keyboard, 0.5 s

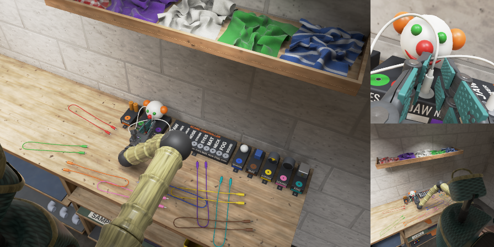R -181 1334 1176, 43 0 90, 90 0 -43, 21. Camera 2249, 0 75 66, 100 0 0

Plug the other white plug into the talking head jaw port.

> a14 r7 s29 k2 q2 l2
